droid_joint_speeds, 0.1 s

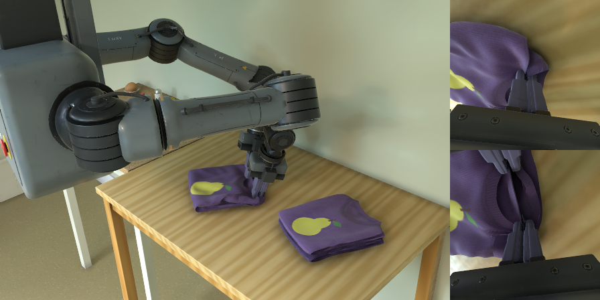R joints 91 18 -117 83 -51 18 -85, 493 -31 19, -14 29 -95, 88 -40 -25, 5. L joints 91 1 -126 54 -66 40 33, 530 58 21, -32 -10 -94, 88 -40 -25, 5. Torso joints 522. Base. Camera -162 -980 777, 45 76 -47, 85 -53 -5

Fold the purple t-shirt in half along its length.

[-0.05, -0.04, 0.01, -0.19, -0.03, 0.29, -0.06, 0.97, -0.03, -0.23, -0.24, -0.32, -0.12, 0.35, -0.13, 1.00, 0.000, 0.000, 0.000, 0.00]
